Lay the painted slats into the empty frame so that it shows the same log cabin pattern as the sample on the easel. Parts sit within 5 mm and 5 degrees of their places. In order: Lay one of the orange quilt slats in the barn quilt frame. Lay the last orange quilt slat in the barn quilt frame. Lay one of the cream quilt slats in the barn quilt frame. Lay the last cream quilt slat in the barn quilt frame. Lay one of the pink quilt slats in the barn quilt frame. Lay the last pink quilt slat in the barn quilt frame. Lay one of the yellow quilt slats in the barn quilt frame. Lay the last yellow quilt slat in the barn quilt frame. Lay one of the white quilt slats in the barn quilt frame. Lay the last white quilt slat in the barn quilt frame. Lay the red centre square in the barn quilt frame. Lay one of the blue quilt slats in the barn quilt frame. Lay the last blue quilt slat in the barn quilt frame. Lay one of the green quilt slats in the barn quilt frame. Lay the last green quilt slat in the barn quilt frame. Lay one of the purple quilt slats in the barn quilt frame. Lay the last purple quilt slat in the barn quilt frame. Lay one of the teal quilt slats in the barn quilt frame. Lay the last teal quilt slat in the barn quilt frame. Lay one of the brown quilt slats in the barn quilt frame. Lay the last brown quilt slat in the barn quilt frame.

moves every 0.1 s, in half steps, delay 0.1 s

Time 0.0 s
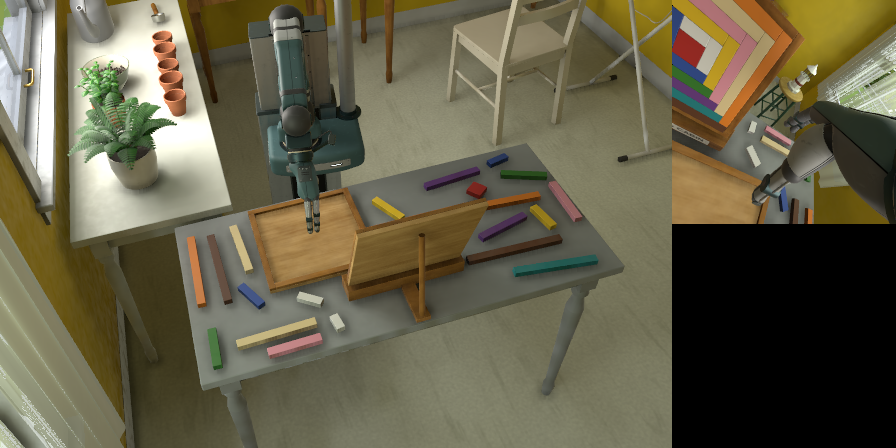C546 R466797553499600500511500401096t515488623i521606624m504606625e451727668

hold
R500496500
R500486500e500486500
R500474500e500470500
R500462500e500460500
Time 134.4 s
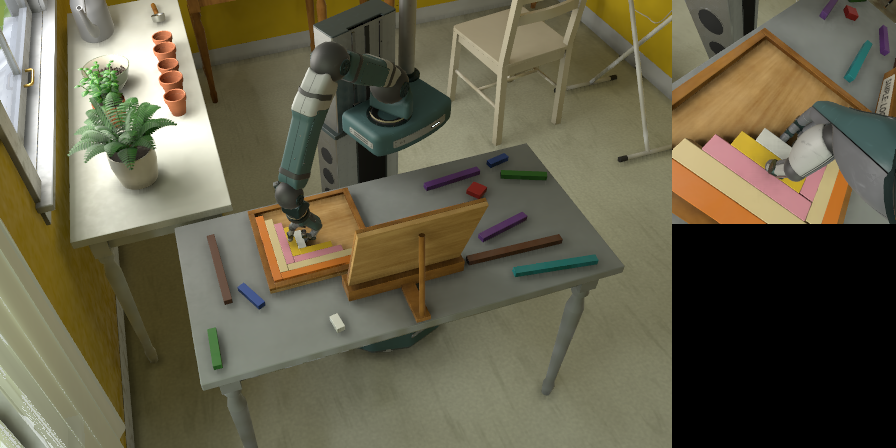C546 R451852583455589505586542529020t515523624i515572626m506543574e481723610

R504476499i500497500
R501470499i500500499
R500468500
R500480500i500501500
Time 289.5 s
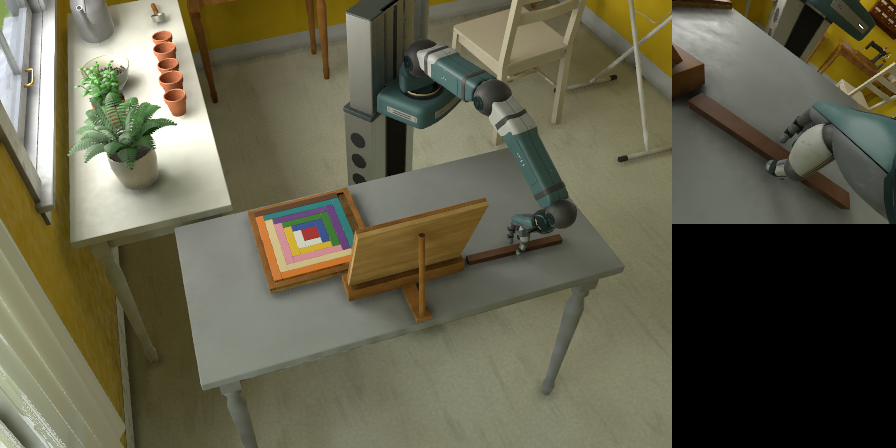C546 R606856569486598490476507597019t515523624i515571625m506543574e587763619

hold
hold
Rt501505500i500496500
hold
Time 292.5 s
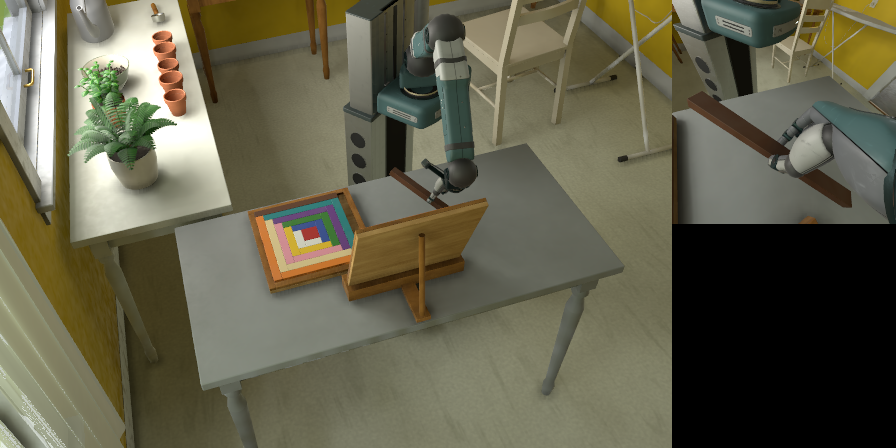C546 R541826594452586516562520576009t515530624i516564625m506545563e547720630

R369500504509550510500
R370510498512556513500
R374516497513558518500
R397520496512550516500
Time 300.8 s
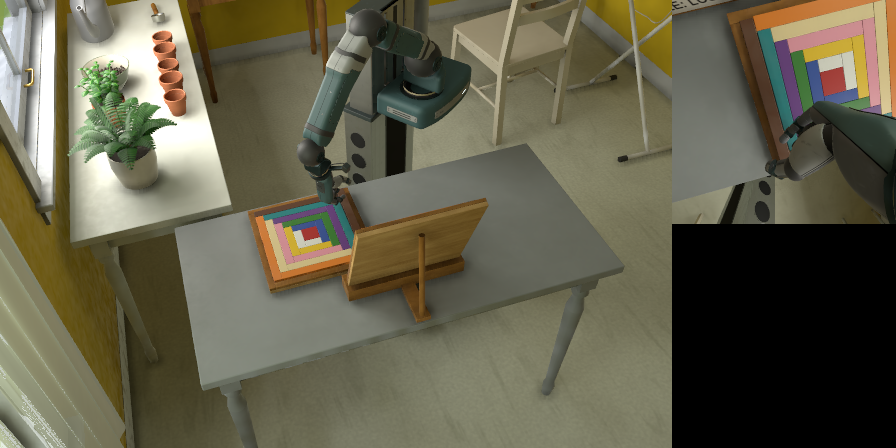C546 R485836616559557557457582463020t515522625i515571625m507543574e506721645

R493502531510590523500
R493502531510590523500
R494502532510590520500
R497504532510590520500
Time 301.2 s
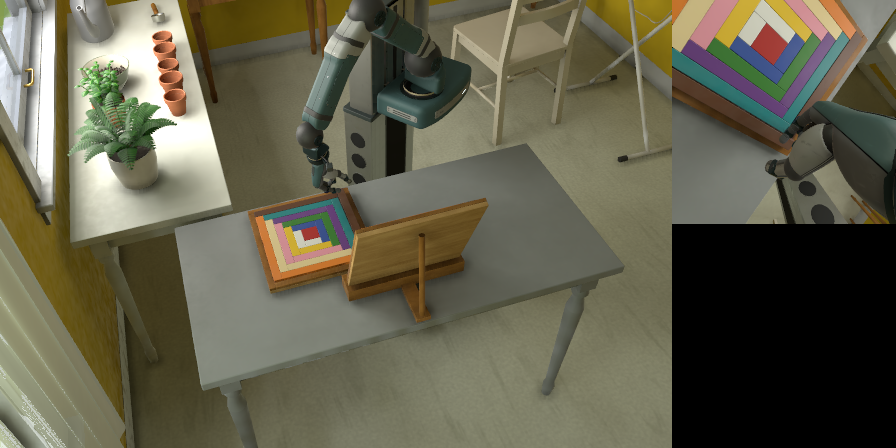C546 R483837621574566514433573510020t515522625i515571625m507543574e506715654

R500506533509590519500
R502506533509590519500
R503508530508590517500
R503510527506588516500
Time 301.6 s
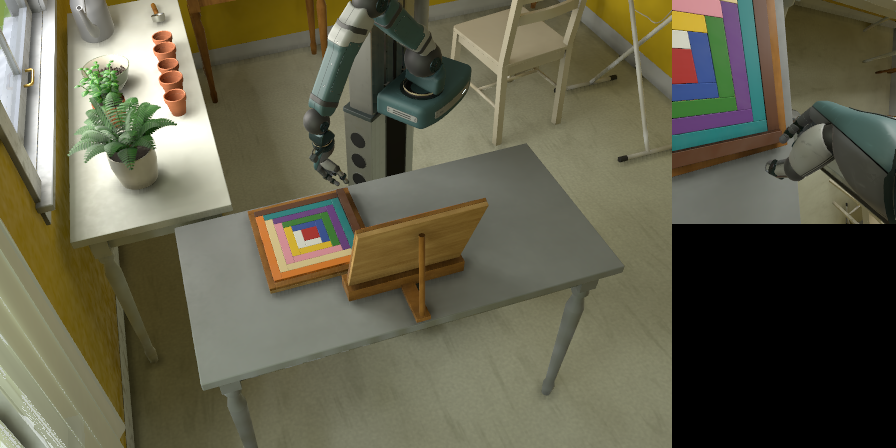C546 R482839628554577467451561563020t515522625i515571625m507543574e510708662

R504510523505574512500
R505508517502554509500
R501504507501528504500
R501502501501510501500
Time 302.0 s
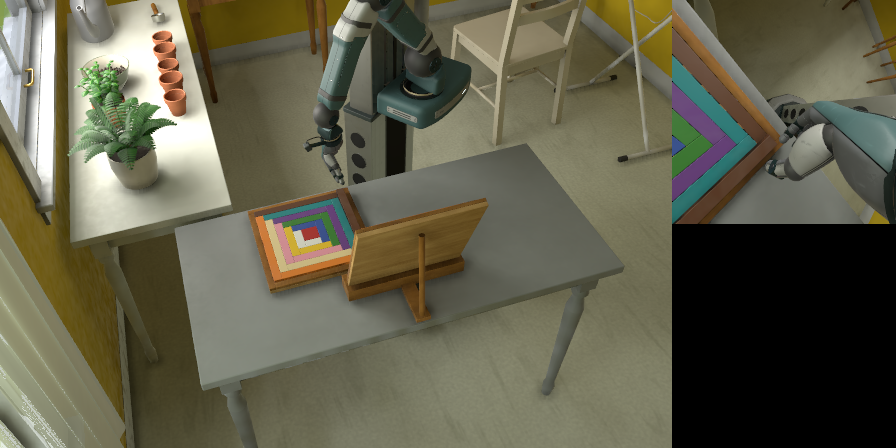C546 R481841632531581451477556579020t515522625i515571625m507543574e511706664

hold
hold
R500508500500498500500
R499520499
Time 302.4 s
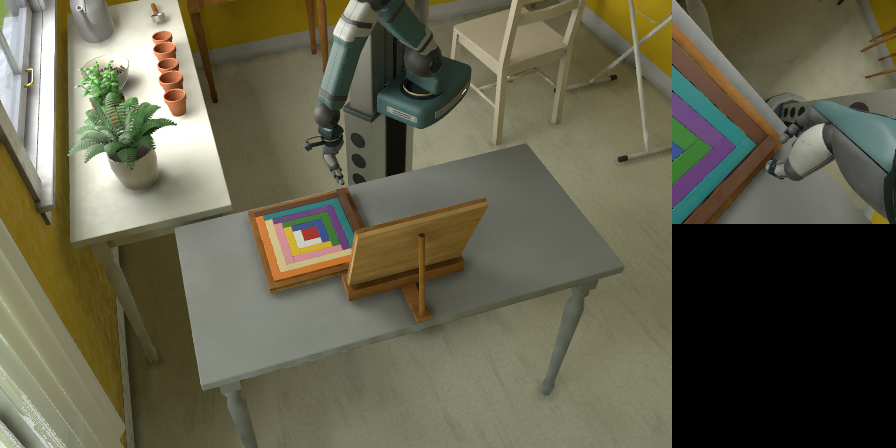C546 R481842632530582451478556580020t515522625i515571625m507543574e511706664

R497530500
R499534499500498500500
R500528497
R503518495
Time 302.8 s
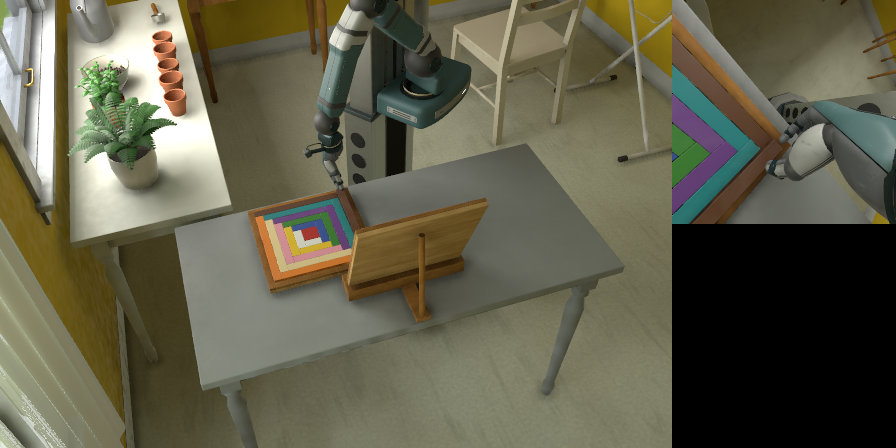C546 R481848631531581451477556579020t515522625i515571625m507543574e508710661

R503508492
R502502493
R502500496
hold
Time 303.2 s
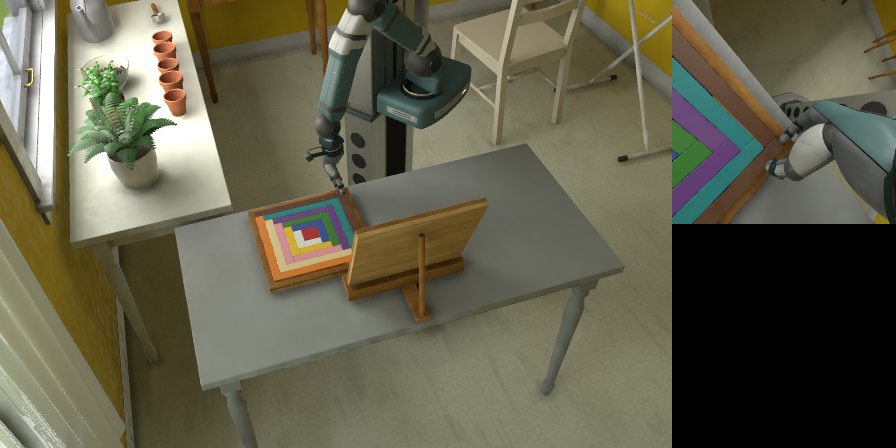C546 R481849630531582451477556579020t515522625i515571625m507543574e507711659

hold
R498498504500502500500t500495500i500506501
R497496508t500483500i500521500
R498490507500502500500t500483500i500523500
R501484504i500524499
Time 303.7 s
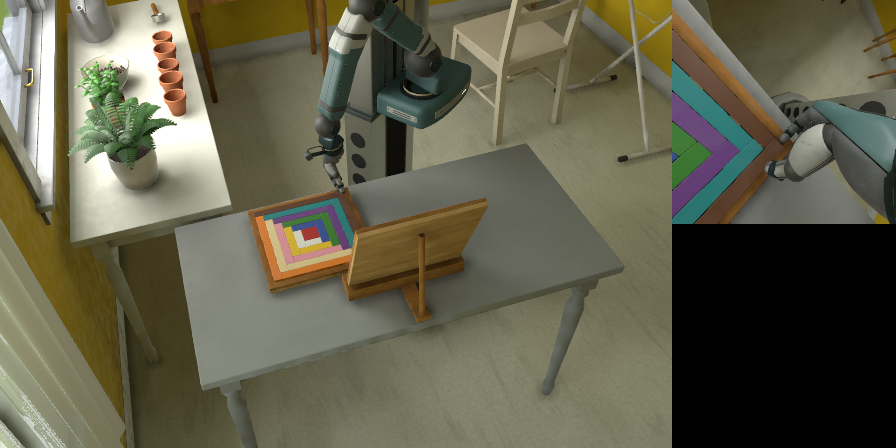C546 R481849631530582451478556580031t515514625i515576626m507543574e507710661

R501472501i500520498
R500454500i500508498
R503424503499500501500i500495500
R507406507496500504500i500492501
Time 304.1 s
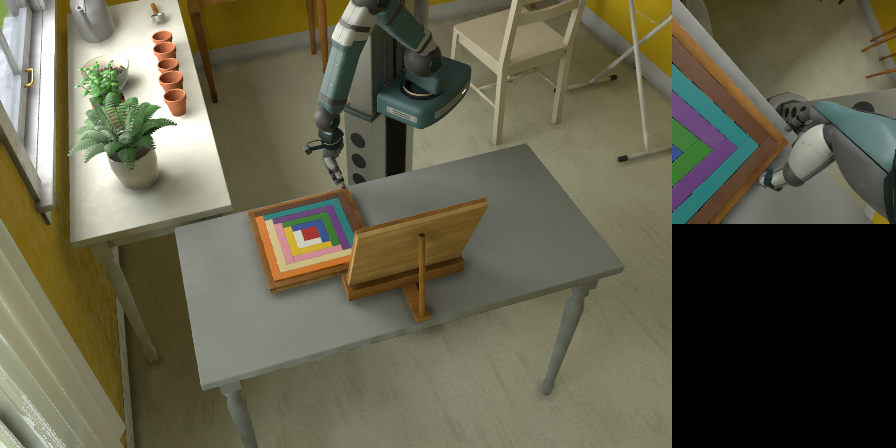C546 R481840631530582451478556580050t515505625i515597624m507543574e514704666

R513416515492500509500i500493501
R517440519491502511500
R510470515494502508500
hold
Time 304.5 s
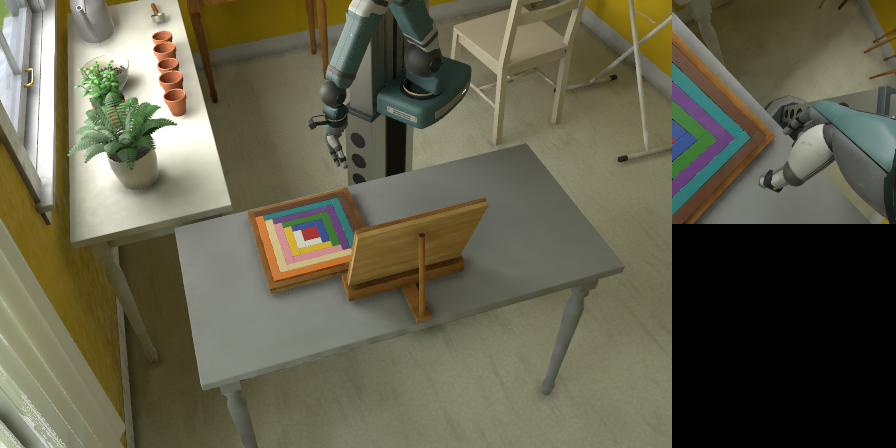C546 R484824634523581446475559577047t515505625i515590625m507543574e527696677

R500500500
hold
hold
hold
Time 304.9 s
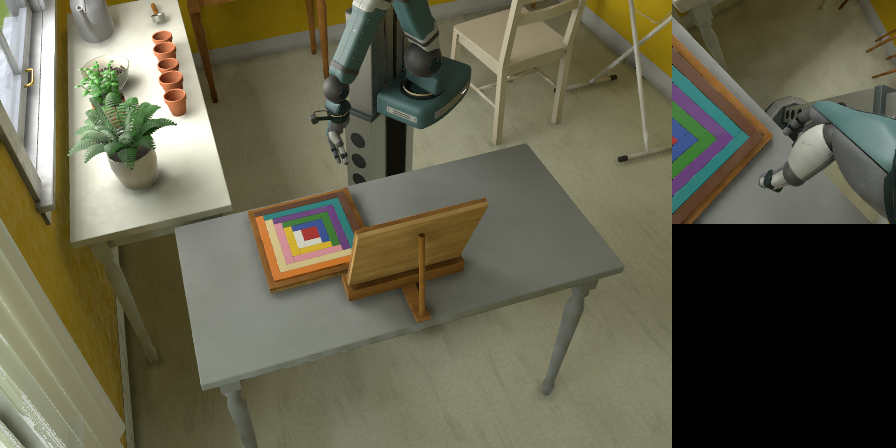C546 R484824634523581445474559576047t515505625i515589625m507543574e527696677

R499500499
hold
hold
hold
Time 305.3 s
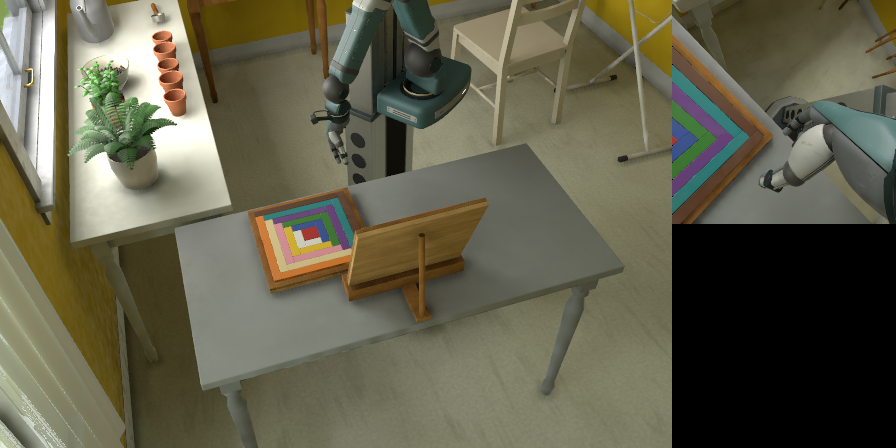C546 R484824634523581445474559576047t515505625i515589625m507543574e527696677

hold
hold
hold
hold
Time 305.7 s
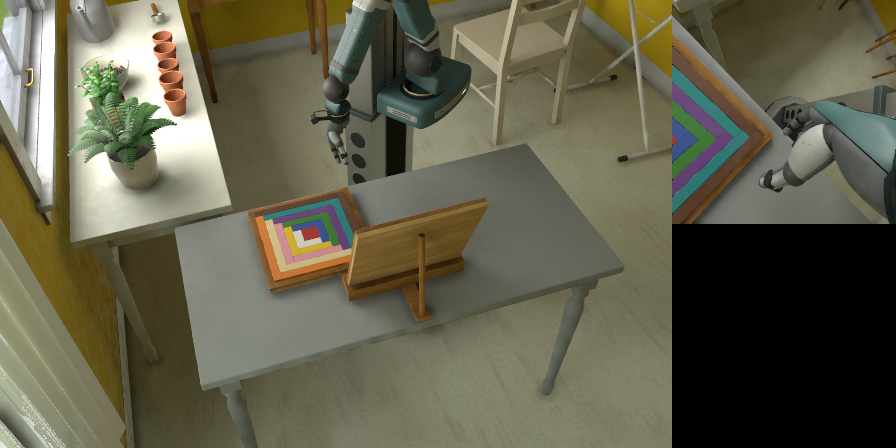C546 R484824634523581445474559576047t515505625i515589625m507543574e527696677

hold
hold
hold
hold
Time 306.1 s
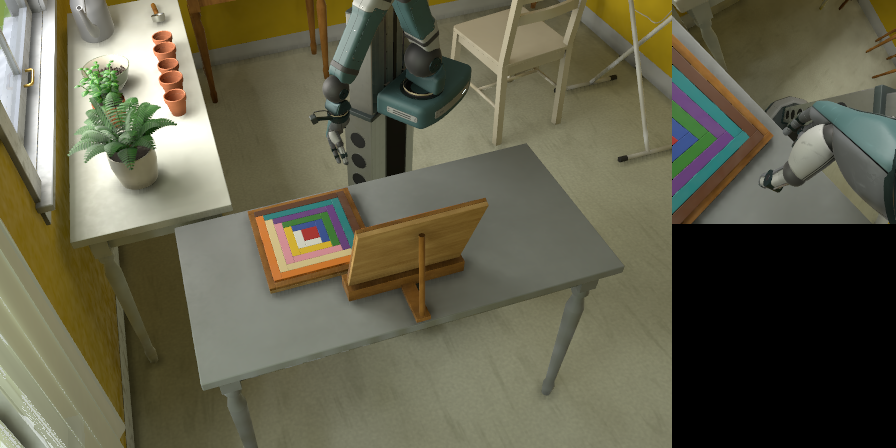C546 R484824634523581445474559576047t515505625i515589625m507543574e527696677

done
